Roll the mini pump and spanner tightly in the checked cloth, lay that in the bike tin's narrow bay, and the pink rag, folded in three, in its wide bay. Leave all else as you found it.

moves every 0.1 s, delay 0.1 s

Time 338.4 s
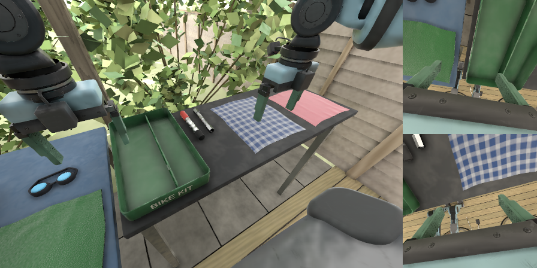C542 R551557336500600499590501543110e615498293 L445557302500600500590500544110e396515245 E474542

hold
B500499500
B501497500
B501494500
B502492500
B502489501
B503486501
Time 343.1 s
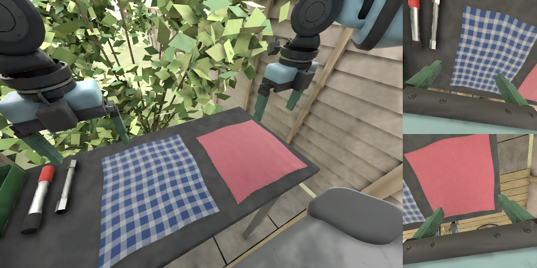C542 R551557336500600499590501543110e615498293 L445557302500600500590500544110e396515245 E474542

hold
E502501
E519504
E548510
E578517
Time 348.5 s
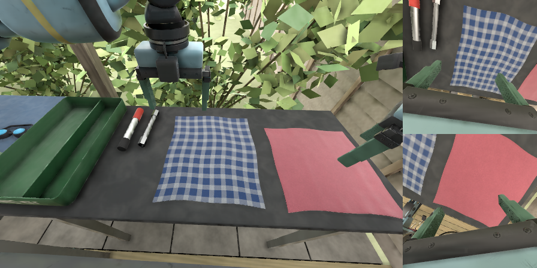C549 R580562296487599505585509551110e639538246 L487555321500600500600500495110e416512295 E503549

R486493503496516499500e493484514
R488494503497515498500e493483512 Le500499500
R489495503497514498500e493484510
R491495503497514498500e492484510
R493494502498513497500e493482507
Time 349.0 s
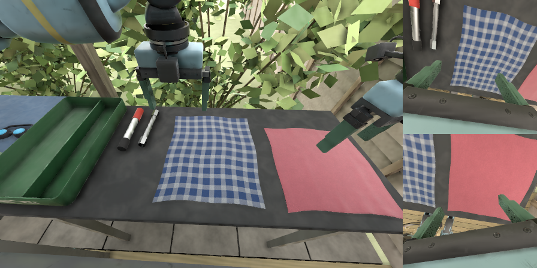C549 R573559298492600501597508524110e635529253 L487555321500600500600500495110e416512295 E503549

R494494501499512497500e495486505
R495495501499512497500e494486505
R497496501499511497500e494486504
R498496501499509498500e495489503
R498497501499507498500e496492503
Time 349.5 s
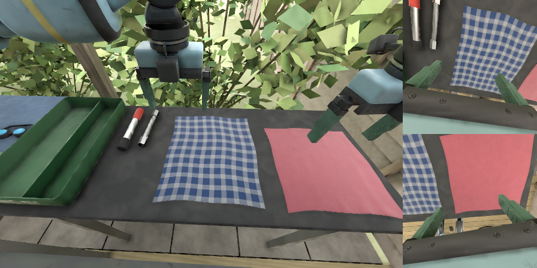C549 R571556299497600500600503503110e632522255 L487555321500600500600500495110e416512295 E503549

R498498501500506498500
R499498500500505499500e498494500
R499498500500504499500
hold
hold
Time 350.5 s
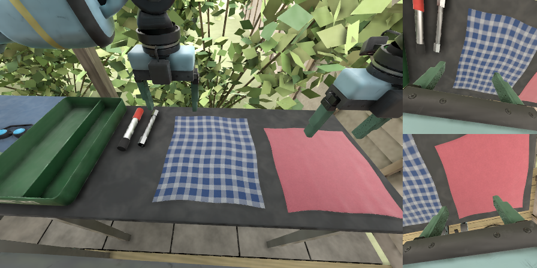C549 R570561306500600500600500494075e630522259 L479559324500600500600500495081e409516294 E503549

R501533536500500500460e490509517 L461522516500500500460
R502533535500500500465e490512517 L460522516
R502527528e491510514 L460522516
R501519520 L460522517
R500509510 L460521516500499500500
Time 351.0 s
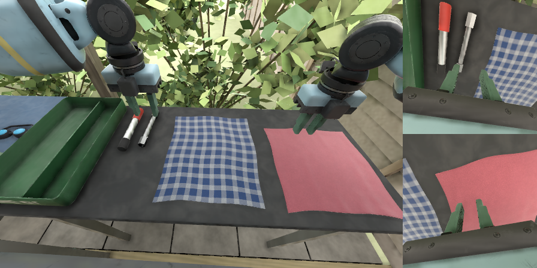C549 R571577322500600499600500494026e625527267 L457572333500600500600500495041e395524289 E503549

R500503503 L461520516e480510489
L469516513
L478511509
L488506505
hold
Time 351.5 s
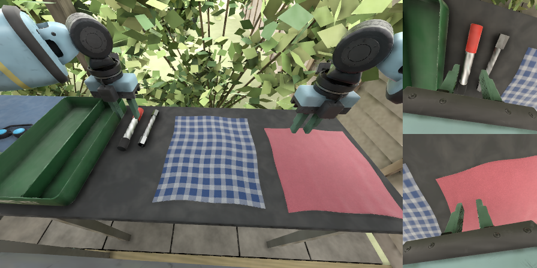C549 R571577322500600500600500494026e624527267 L442579339500600500600500496041e388528285 E503549

hold
hold
L500507499
L500515498500501500500
L500522497
L500524498500501500500
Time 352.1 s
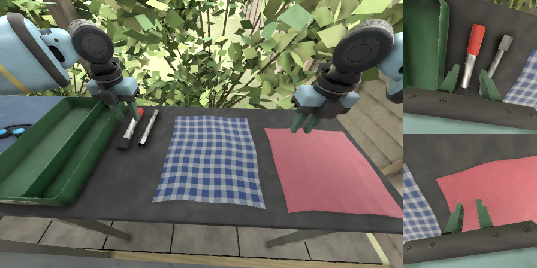C549 R571577322500600500600500494026e624527267 L442584339500600500600500495041e387531285 E503549

L500522499
L500517500
L500512500
L500508500e500500500
hold
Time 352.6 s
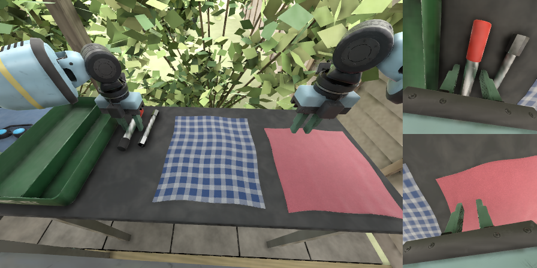C549 R571577323500600500600500494026e624527267 L442592338500600500600500494041e386534286 E503549

R500501501
hold
hold
L500502500500500500460
L500498500
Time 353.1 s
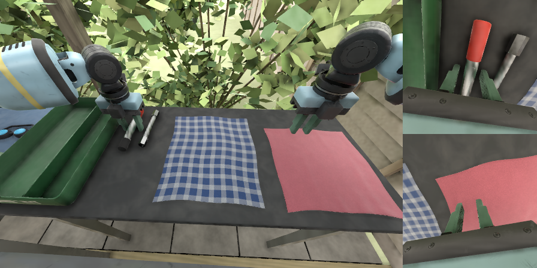C549 R571578323500600500600500494026e624527268 L442593339500600500600500494034e387534286 E503549

L500497500
hold
hold
hold
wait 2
L502492499
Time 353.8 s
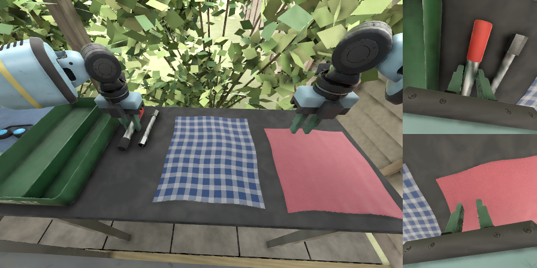C549 R571578323500600500600500494026e624527267 L442592338500600500600500494026e387534285 E503549

L506485498
L514479496
L521478493
L532484489
L542493486e523491513
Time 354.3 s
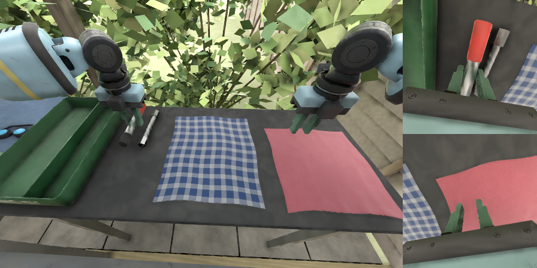C549 R571578323500600500600500494026e624527267 L449583336500600500600500495026e391530288 E503549

L547498485
L548498484
L548498484
L548499484e535495514
L548499484e535494512
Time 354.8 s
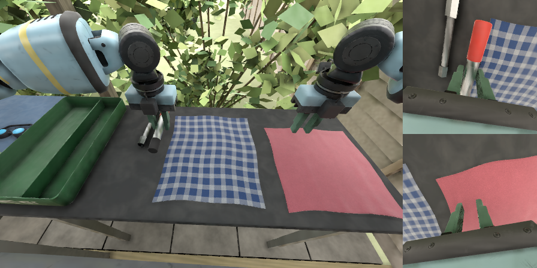C549 R571577322500600500600500494026e624527267 L476581327500600500600500494026e408526296 E503549

L548498484e537497511
L548498484e539496509
L547500484
L546499485
L543502485
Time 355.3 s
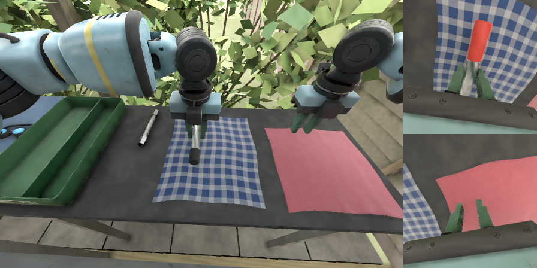C549 R571577322500600500600500494026e624527267 L502580319500600500600500494026e430525301 E503549

L532509489
L521516493
L511519497
L504517499e504507501
L500513500e501505501
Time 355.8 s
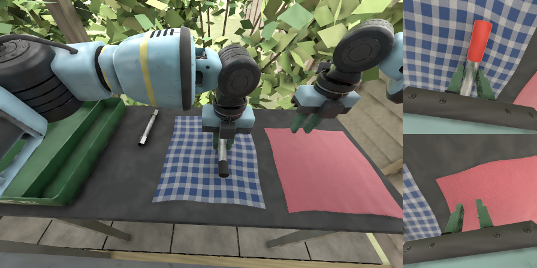C549 R571577322500600500600500494026e624527267 L515587315500600500600500494026e439529302 E503549

Re500498500 L500509500e501503501
hold
L500500500
hold
hold
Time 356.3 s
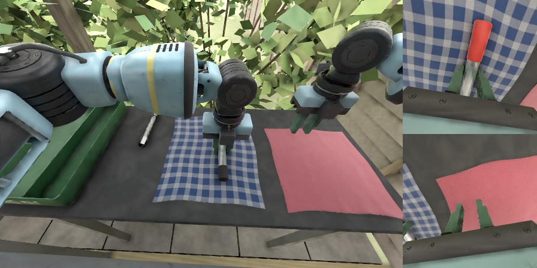C549 R571578323500600500600500494026e624527267 L515591315500600500600500494026e439530302 E503549

L500500500500500500510
hold
hold
hold
L500499500
L500492500
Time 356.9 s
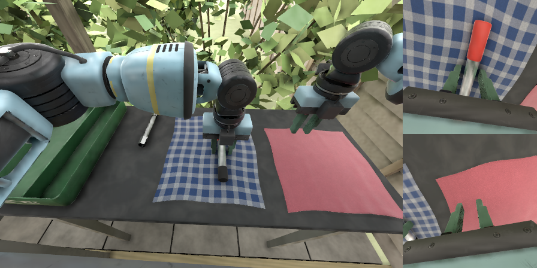C549 R571578323500600500600500494026e624527267 L515591315500600500600500494036e439530302 E503549

L499485501
L492480503
L483479506
L471484511500501500500
L460490516e466495497
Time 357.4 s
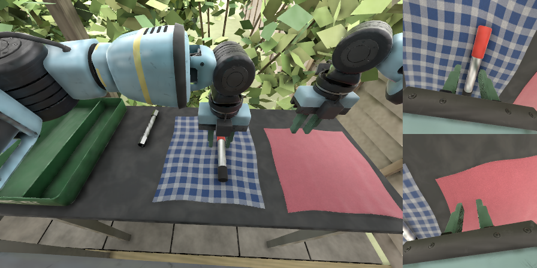C549 R571578323500600500600500494026e624527267 L510583317500600500600500494036e432526301 E503549

L455492518499501500500e462496495
L455493518499502500500e462497493
L456493517
L455493517500501501500
L456494517
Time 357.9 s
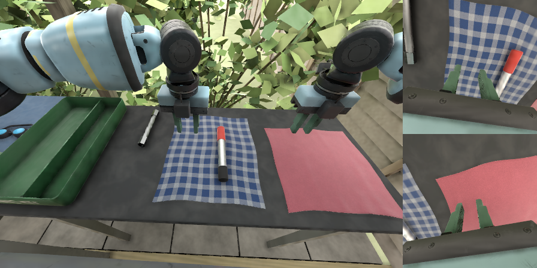C549 R571577322500600500600500494026e624527267 L485578326500600500600500491036e412525297 E503549

L456496517500501500500
L455501517500501500500e470503488
L457505517500501500500e473504488
L465506514e481503491
L475506510
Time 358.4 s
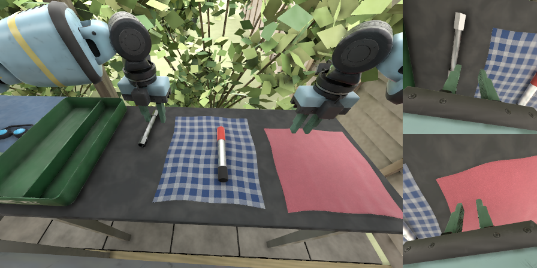C549 R571578323500600500600500494026e625527267 L462578335500600500599500490036e397527291 E503549

L488503505
L497501501
L500500500
hold
L500501501500501500503
L500507503500500500500
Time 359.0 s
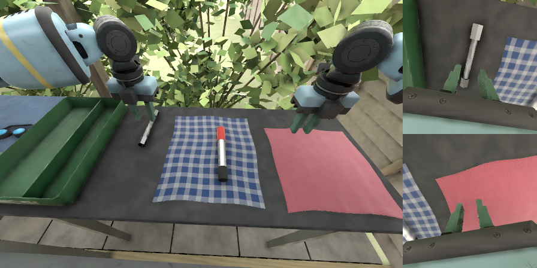C549 R571577323500600500600500494026e624527267 L457579337500600500599500489037e396528291 E503549

L500514504
L499521504500499500500
L499524504
L500522502500499500500
L500518501
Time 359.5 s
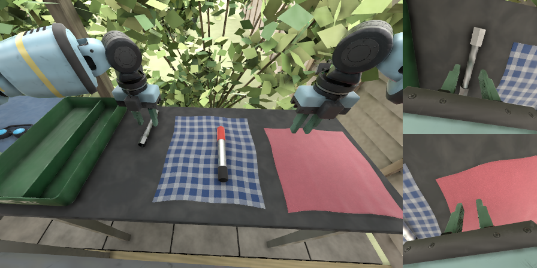C549 R571577322500600500600500494026e624527267 L456589339500600500600500490039e396533292 E503549

L500512500
L500507500
L500506500
hold
hold
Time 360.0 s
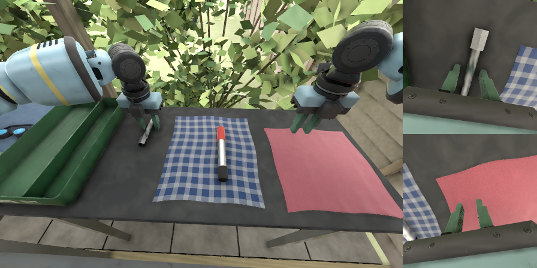C549 R571577323500600500600500494026e624527267 L456592339500600500600500491039e396534292 E503549

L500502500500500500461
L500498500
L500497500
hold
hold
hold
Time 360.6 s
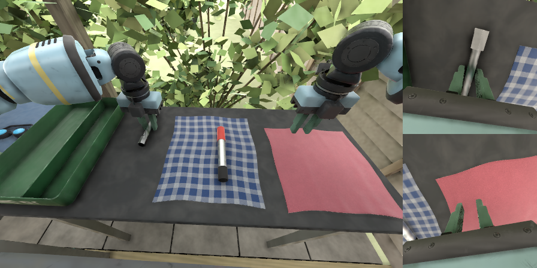C549 R571577322500600500600500494026e624527267 L456592339500600500600500491023e396534292 E503549

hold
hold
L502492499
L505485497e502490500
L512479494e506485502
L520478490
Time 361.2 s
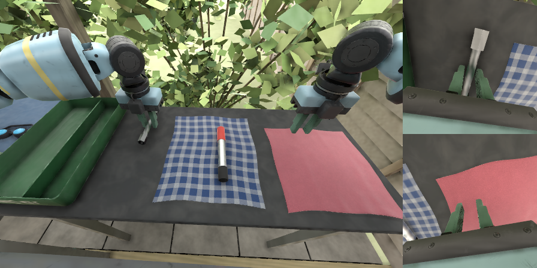C549 R571577323500600500600500494026e625527267 L459586338500600500600500491024e397530292 E503549

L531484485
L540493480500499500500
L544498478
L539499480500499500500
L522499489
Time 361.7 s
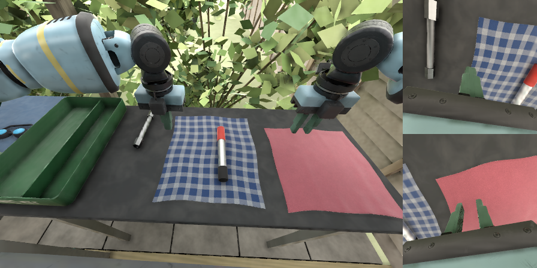C549 R571577322500600500600500494026e624527267 L479581328500600501600501492000e409527297 E503549

hold
hold
L491500503500500500538
L482499506
L472498510
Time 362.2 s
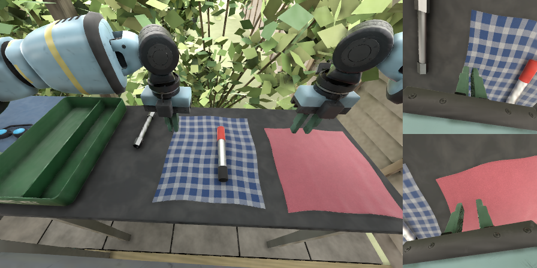C549 R571577322500600500600500494026e624527267 L477581328499600501600501492021e407528296 E503549

L464497513500501500500
L460497514
L461497513499501499500e477499488
L469498511
L478498508
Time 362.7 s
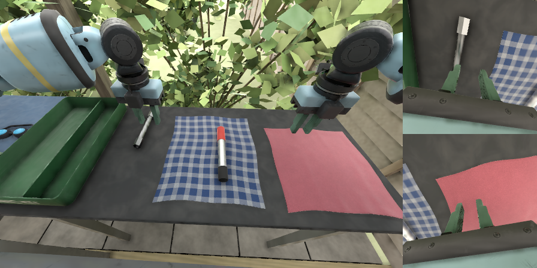C549 R571578323500600500600500494026e625527267 L457580335501600500600499491038e395529290 E503549

L489500504
hold
hold
hold
L498506502
L497514504500501500500
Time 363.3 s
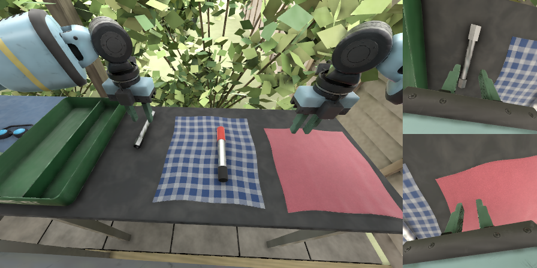C549 R571578323500600500600500494026e624527267 L455580336500600500600500491038e393529290 E503549

L496521504500502500500
L497525503
L499523501
L500518500
L500512500
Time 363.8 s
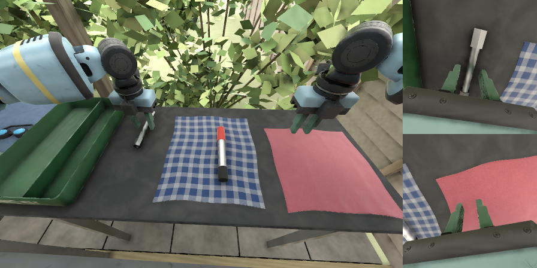C549 R571578323500600500600500494026e624527267 L453591338500600499599500489038e393535290 E503549

L500508500
hold
hold
L500502500500500499462
L500498500
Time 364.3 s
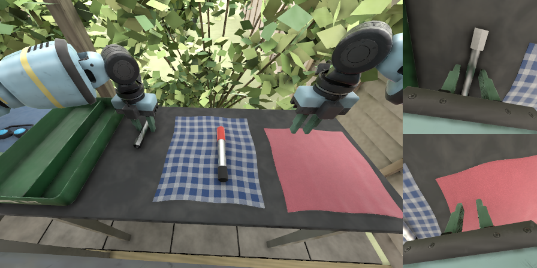C549 R571578323500600500600500494026e624527267 L453593338500600500599500489032e393536290 E503549

hold
L501498500500500500500
hold
L500498500
hold
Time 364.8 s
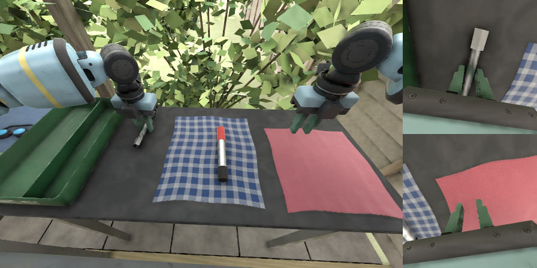C549 R571578323500600500600500494026e624527267 L453592338500600500599500489023e393535290 E503549

hold
hold
L502492499e501492500
L505485497
L513479494
L521478491
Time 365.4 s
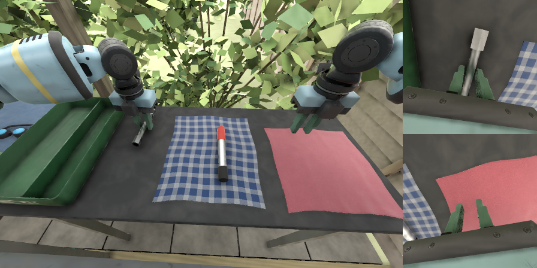C549 R571577322500600500600500494026e624527267 L455587337500600500599500489023e394531290 E503549

L532484486500499500500
L542493481
L547497479500498500500e530494513
L548498479e533493513
L547498479500499500500e534496512
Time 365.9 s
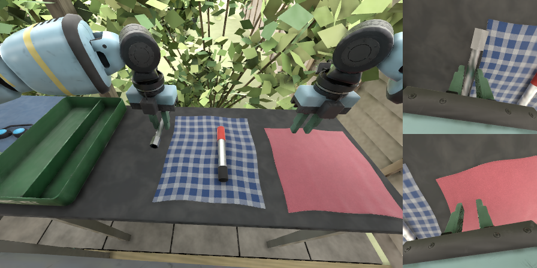C549 R571577322500600500600500494026e624527267 L476581328500600500600500492023e407528296 E503549

L547498479499498500500e534496510
L545499480e536497509
L543501481500499500500e536497507
L533509485
L522516490
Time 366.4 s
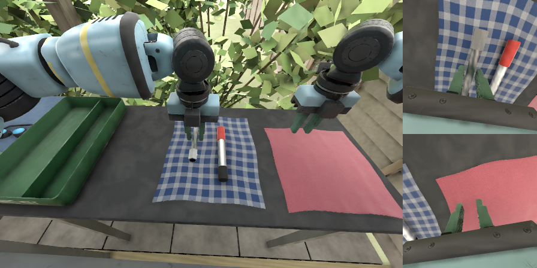C549 R571577322500600500600500494026e624527267 L500581317500600500600500494023e426527301 E503549

L511519496
L504517499500500499500
L501514500
L500509500
L500505499
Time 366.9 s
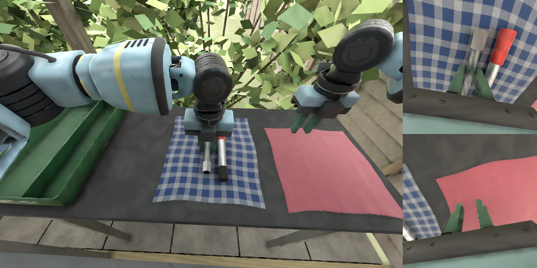C549 R571577322500600500600500494026e624527267 L505590315500600500600500494023e429531302 E503549

hold
hold
hold
L500500501500500500510
L500500501500500500506
hold
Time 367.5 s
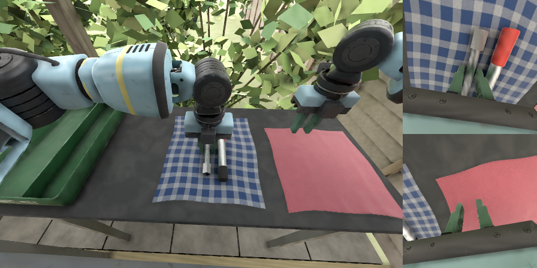C549 R571577322500600500600500494026e624527267 L505591315500600500600500494029e429532302 E503549

hold
L500495499
L500488499
L499482494
L498480483
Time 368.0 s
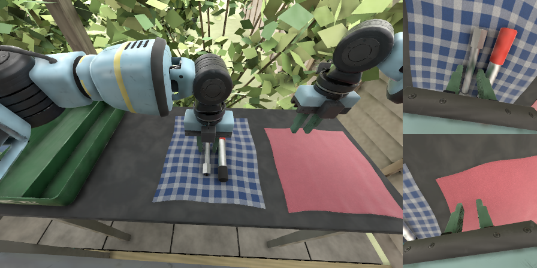C549 R571577322500600500600500494026e624527267 L505588315500600500600500494029e428529301 E503549

L498482469e496485497
L497488456e497486497
R499500500 L500493452e501490498
R497500501 L507496457e509494500
R489501506 L520498468e525496501
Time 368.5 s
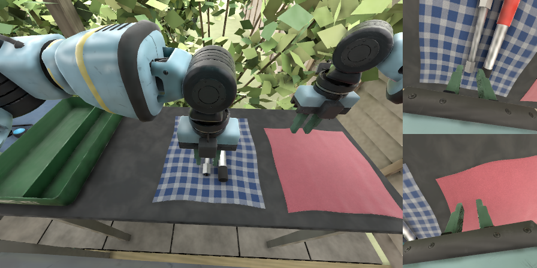C549 R571577323500600500600500494026e624527268 L504581295501600500600499494029e428523300 E503549

R476503513 L537500482e541498501
R465506518 L548503492e551500499
R459504522 L553502497500500500500
R457505522 L546502497
R457505522 L536501497
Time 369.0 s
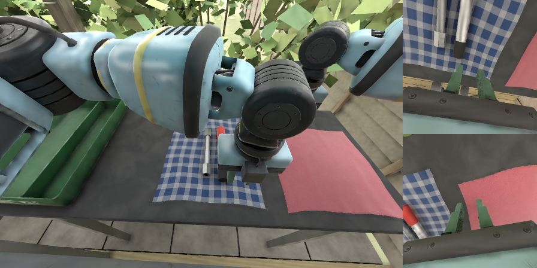C549 R555579331500600499600500494026e609527281 L527581287500600500600500494029e453523299 E503549

R461504520 L522501499
R470504515e471499515 L510501501
R482503509
R492500504 L500500500
R499500501
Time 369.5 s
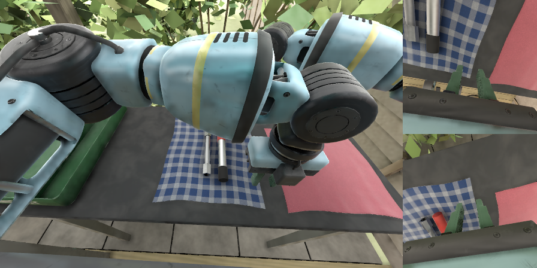C549 R539581340500600499600500494026e596527288 L535581287500600500600500494029e459524298 E503549

hold
hold
R502506500 L499506502500500500497
R504513499 L499513503
R504519499 L499519502
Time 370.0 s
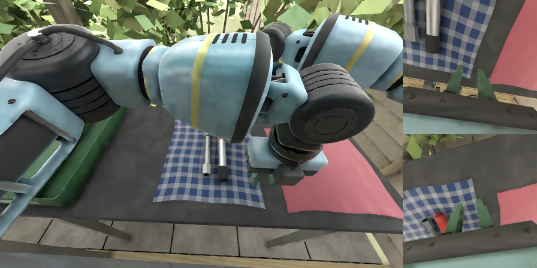C549 R539583340500600500600500494026e596529288 L535583287500600500600500494026e459526298 E503549

R502521500 L500521501
R501519500 L500519501
R500515500 L500515501
R500511500 L500510500e502503500
R501512500 L500508500e500500500
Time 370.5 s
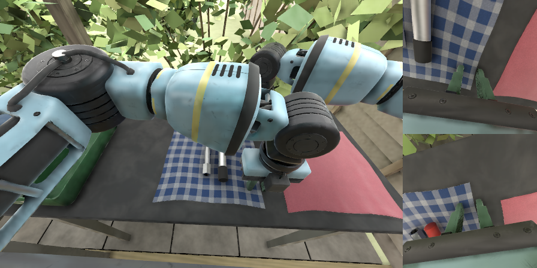C549 R540591340500600500600500494026e597533289 L535592288500600500600500494026e459530299 E503549

hold
hold
hold
R501507500499500499474e498499501 L500505500499500500474
R501503500e499497500 L500502500
